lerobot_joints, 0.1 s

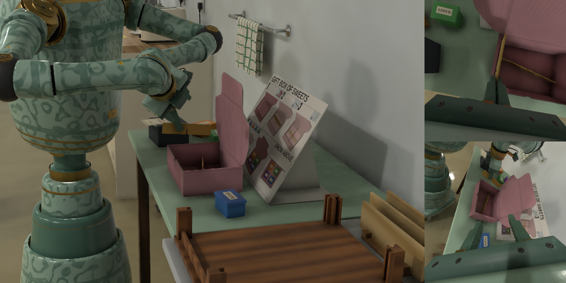R joints 55 69 -52 104 -74 80 -156, 434 -234 1057, 0 83 -55, 45 49 74, 56. L joints 79 16 -103 125 105 -133 9, 327 76 913, 28 24 -93, 50 -86 -7, 2. Torso joints 357. Base. Camera 897 -1561 1412, -26 92 -30, 96 28 1
{"right_j1.pos": 55.3, "right_j2.pos": 69.3, "right_j3.pos": -51.7, "right_j4.pos": 104.0, "right_j5.pos": -73.9, "right_j6.pos": 79.6, "right_j7.pos": -156.1, "right_grip.pos": 51, "left_j1.pos": 79.0, "left_j2.pos": 16.2, "left_j3.pos": -102.9, "left_j4.pos": 125.3, "left_j5.pos": 104.9, "left_j6.pos": -132.6, "left_j7.pos": 8.7, "left_grip.pos": 2, "t1.pos": 357.2, "forward.pos": 0.0, "left.pos": 0.0, "turn_left.pos": 0.0}

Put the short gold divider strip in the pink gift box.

{"right_j1.pos": 55.2, "right_j2.pos": 69.3, "right_j3.pos": -51.7, "right_j4.pos": 103.9, "right_j5.pos": -73.8, "right_j6.pos": 79.6, "right_j7.pos": -156.2, "right_grip.pos": 51, "left_j1.pos": 74.0, "left_j2.pos": 11.2, "left_j3.pos": -99.1, "left_j4.pos": 117.0, "left_j5.pos": 97.6, "left_j6.pos": -133.6, "left_j7.pos": -3.4, "left_grip.pos": 0, "t1.pos": 357.5, "forward.pos": -0.1, "left.pos": -0.1, "turn_left.pos": 0.0}
